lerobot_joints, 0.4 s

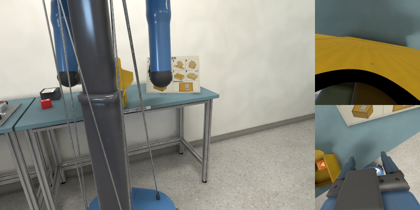R joints -13 -17 132 -1 -84 9, 417 -140 1022, 49 10 -87, 9 -99 -6, 78. L joints 4 -19 118 -3 -84 11, 371 246 916, 25 6 -97, 25 -97 0, 54. Torso joints 811. Base. Camera -841 -373 1302, 92 18 -34, 17 -98 -4
{"right_j1.pos": -13.1, "right_j2.pos": -17.1, "right_j3.pos": 131.5, "right_j4.pos": -0.8, "right_j5.pos": -84.3, "right_j6.pos": 8.6, "right_grip.pos": 83, "left_j1.pos": 3.8, "left_j2.pos": -19.0, "left_j3.pos": 117.8, "left_j4.pos": -2.8, "left_j5.pos": -84.2, "left_j6.pos": 10.8, "left_grip.pos": 57, "t1.pos": 811.3, "forward.pos": 0.0, "left.pos": 0.0, "turn_left.pos": 0.0}

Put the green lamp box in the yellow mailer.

{"right_j1.pos": -13.1, "right_j2.pos": -17.2, "right_j3.pos": 131.5, "right_j4.pos": -0.8, "right_j5.pos": -84.3, "right_j6.pos": 8.6, "right_grip.pos": 83, "left_j1.pos": 3.9, "left_j2.pos": -19.1, "left_j3.pos": 112.5, "left_j4.pos": -2.8, "left_j5.pos": -78.7, "left_j6.pos": 10.9, "left_grip.pos": 48, "t1.pos": 811.3, "forward.pos": 0.0, "left.pos": 0.1, "turn_left.pos": 0.0}
